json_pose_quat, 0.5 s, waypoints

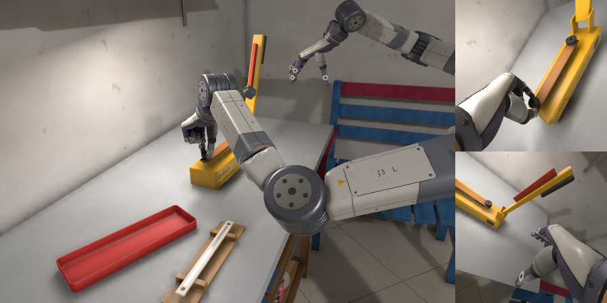R 545 -272 222, 0 0 -100, 100 0 0, 96, tips 15 -12 123, 21 106 124, 4 106 125, -13 107 122, -28 104 102. L 698 124 100, 1 0 -100, -88 48 -1, 11, tips 13 -27 124, 16 -63 126, 6 -43 66, -10 -40 59, -21 -40 54. Base. Camera 225 806 475, 46 -78 -41, -87 -50 -3
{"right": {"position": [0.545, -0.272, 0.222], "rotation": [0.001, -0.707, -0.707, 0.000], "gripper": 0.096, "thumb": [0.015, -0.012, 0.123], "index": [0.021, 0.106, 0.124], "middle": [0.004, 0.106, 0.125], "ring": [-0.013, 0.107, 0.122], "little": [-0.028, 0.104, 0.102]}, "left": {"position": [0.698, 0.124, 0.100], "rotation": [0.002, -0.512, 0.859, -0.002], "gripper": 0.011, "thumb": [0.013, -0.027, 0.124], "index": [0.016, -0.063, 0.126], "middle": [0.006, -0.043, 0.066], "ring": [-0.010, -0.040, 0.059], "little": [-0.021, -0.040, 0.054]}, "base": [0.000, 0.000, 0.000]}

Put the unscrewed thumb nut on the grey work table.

{"left": {"position": [0.697, 0.124, 0.100], "rotation": [-0.003, -0.786, 0.618, 0.000], "gripper": 0.000, "thumb": [0.018, -0.040, 0.121], "index": [0.018, -0.050, 0.121], "middle": [0.006, -0.044, 0.063], "ring": [-0.010, -0.042, 0.057], "little": [-0.021, -0.041, 0.052]}}
